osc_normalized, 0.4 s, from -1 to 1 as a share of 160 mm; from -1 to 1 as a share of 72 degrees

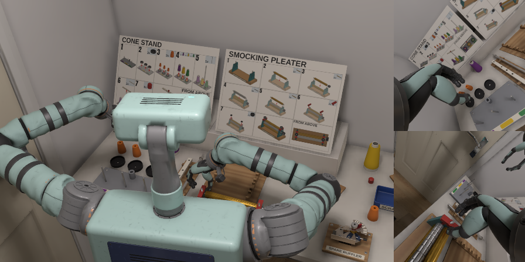R 409 39 924, 0 0 -100, 18 98 0, 38, tips 13 14 105, 20 64 105, 6 64 105. L 490 311 1068, 0 0 -100, -98 17 0, 25, tips 13 -20 104, 20 -58 105, 6 -58 105. Base. Camera -598 -271 1998, 75 23 -63, 22 -97 -9

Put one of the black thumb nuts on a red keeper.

[0.119, -0.362, 0.120, -0.001, -0.002, 0.089, 0.07, 0.000, 0.000, 0.000, 0.000, 0.000, 0.000, 0.000, 0.000, 0.000, 0.000, 0.002, -0.001, 0.000, 0.000, 0.000, 0.38, 0.000, 0.000, 0.000, 0.000, 0.000, 0.000, 0.000, 0.000, 0.000, 0.000, 0.000, 0.000]
